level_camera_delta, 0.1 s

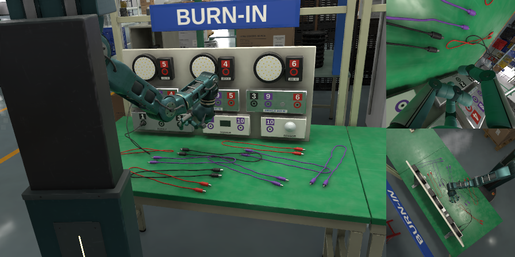R -65 562 1362, -63 71 32, -63 -71 32, 38, tips 0 30 107, 22 13 152, -22 13 152. Base. Camera 676, -3 39 92, 100 7 0

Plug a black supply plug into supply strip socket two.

R500518500500500500499t500500500i500500500m500500500 B500500500
